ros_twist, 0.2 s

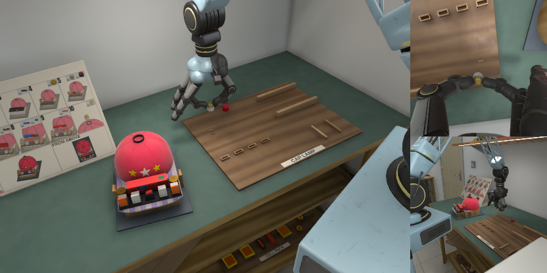R 665 -90 94, 0 0 -100, 53 85 0, 15, tips 0 -21 158, 30 114 166, 0 17 160, -30 107 170. Camera 77 481 656, 56 -52 -64, -71 -70 -6

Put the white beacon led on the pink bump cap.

twist: {linear: {x: 0.111, y: 0.235, z: 0.101}, angular: {x: 0.00, y: 0.00, z: 0.00}}
gripper: {position: 0.000}
thumb: {thumb_x: 0.000, thumb_y: 0.006, thumb_z: 0.000}
index: {index_x: 0.000, index_y: -0.011, index_z: 0.011}
middle: {middle_x: 0.000, middle_y: -0.010, middle_z: -0.004}
ring: {ring_x: 0.000, ring_y: -0.012, ring_z: 0.009}
